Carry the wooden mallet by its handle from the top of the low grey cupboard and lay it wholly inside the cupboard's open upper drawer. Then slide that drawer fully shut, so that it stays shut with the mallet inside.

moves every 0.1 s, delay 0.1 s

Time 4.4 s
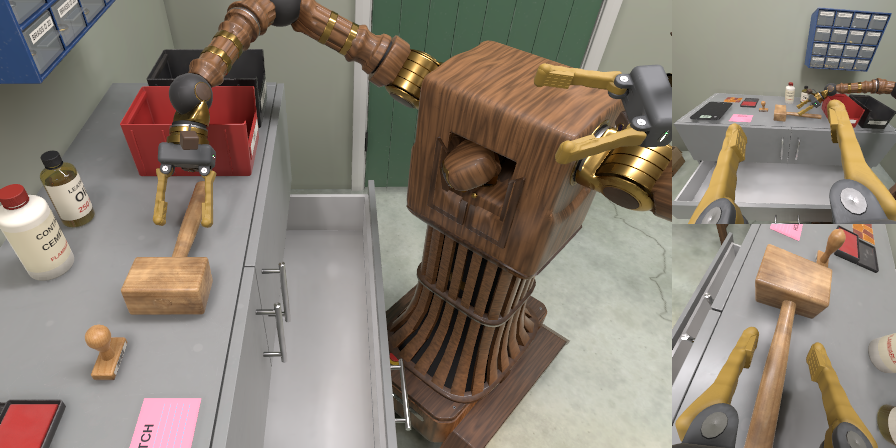C543 R435648404496568427400493500062e474591511 L560577377400507501498469595100e677614358

R499523495
R500514498
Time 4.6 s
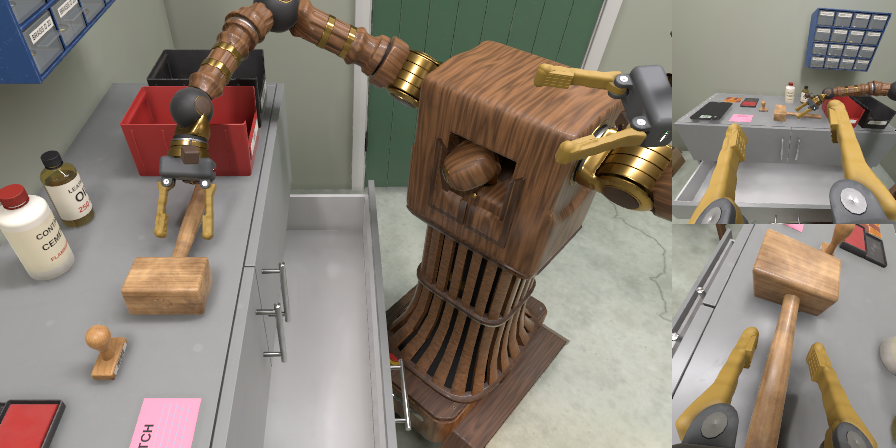C543 R435652402496568427400493500062e474592510 L560577377400507501498469595100e677614358

R501506500
hold
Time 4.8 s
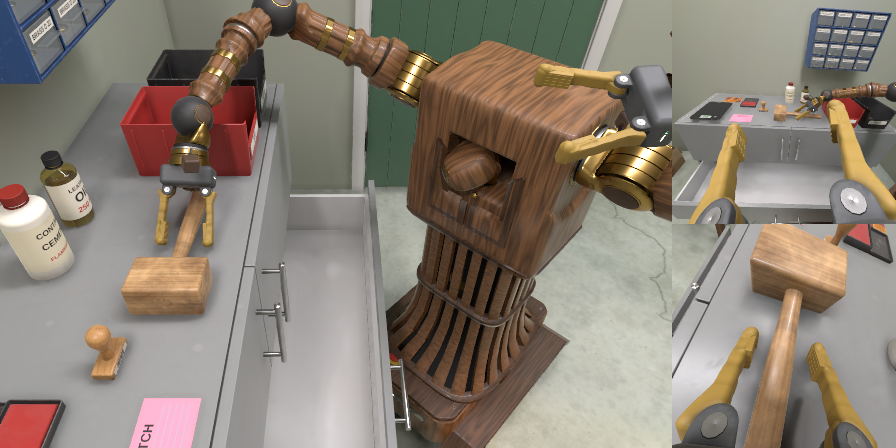C543 R434654402495568427400493500062e473594509 L560577377400507501499469595100e677614358

hold
hold
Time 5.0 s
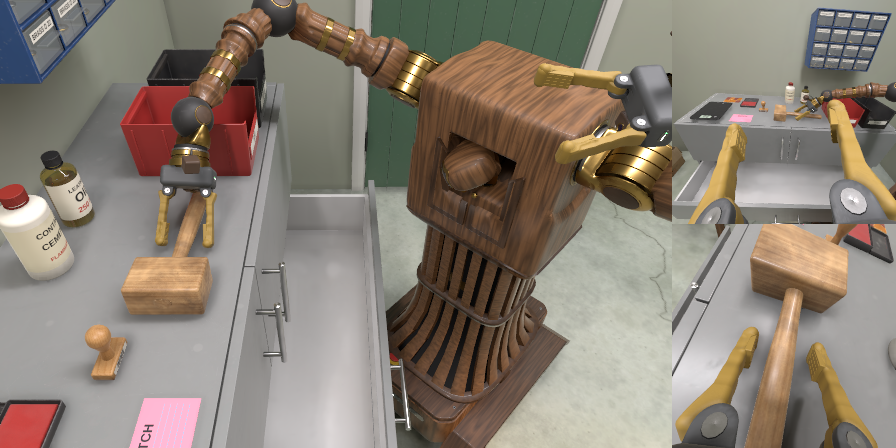C543 R434655402495568427400493500062e473594509 L560577377400507501499469595100e677614358

R502498502500500500460
R502498502500500500460
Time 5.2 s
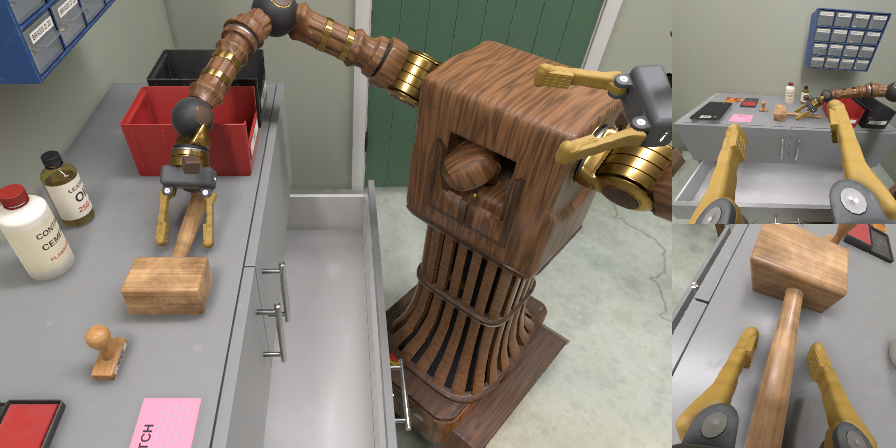C543 R435655402495568427400493500061e473594509 L560577377400507501499469595100e677614358

R501498501500500500460
R501499501500500500460
